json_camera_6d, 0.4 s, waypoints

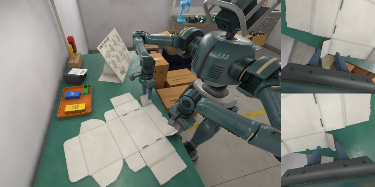R 38 9 828, 2 82 58, -50 -49 71, 46. L 167 161 663, -9 67 73, -50 -67 55, 47. Base. Camera 632, 3 -75 -66
{"right": {"position": [0.038, 0.009, 0.828], "rotation": [-0.866, 0.304, -0.397, -0.499, -0.490, 0.715], "gripper": 0.046}, "left": {"position": [0.167, 0.161, 0.663], "rotation": [-0.860, 0.320, -0.397, -0.502, -0.665, 0.552], "gripper": 0.047}, "base": [0.000, 0.000, 0.000]}

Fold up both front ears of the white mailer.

{"right": {"position": [0.039, 0.013, 0.820], "rotation": [-0.867, 0.305, -0.394, -0.496, -0.471, 0.729], "gripper": 0.034}, "left": {"position": [0.159, 0.155, 0.665], "rotation": [-0.862, 0.325, -0.389, -0.499, -0.686, 0.530], "gripper": 0.034}, "base": [0.000, 0.000, 0.000]}
